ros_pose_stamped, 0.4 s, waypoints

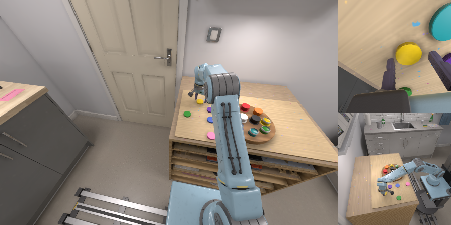R 691 126 38, 0 0 -100, -35 -94 0, 57. Base. Camera 19 199 583, 67 12 -73, 18 -98 0
pose: {position: {x: 0.6911, y: 0.1264, z: 0.0378}, orientation: {x: 0.984, y: -0.179, z: -0.001, w: 0.001}}
gripper: {position: 0.0566}
base: {forward: 0.0000, left: 0.0000, turn_left: 0.000}

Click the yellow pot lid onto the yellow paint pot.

pose: {position: {x: 0.6913, y: 0.1267, z: 0.0240}, orientation: {x: 0.984, y: -0.179, z: 0.000, w: 0.001}}
base: {forward: 0.0000, left: -0.0001, turn_left: 0.000}
